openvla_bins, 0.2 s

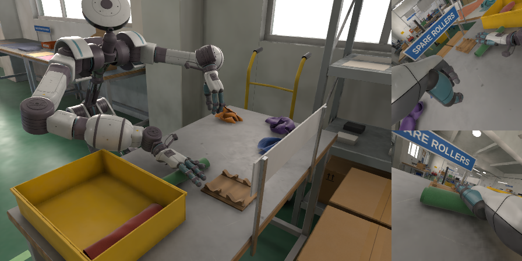R -22 211 1088, 44 90 7, 41 -13 -90, 35, tips 72 128 92, 38 177 119, 6 190 125. L 79 -103 1319, 0 91 42, -44 -38 81, 30, tips 21 -33 153, 29 -83 155, 6 -83 155. Base. Camera 1465, 1 -91 -42

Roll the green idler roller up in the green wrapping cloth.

132 130 124 127 128 127 76 128 128 128 128 128 128 128 128 128 128 128 128 128 128 128 65 128 128 128 128 128 128 128 128 128 128 128 128
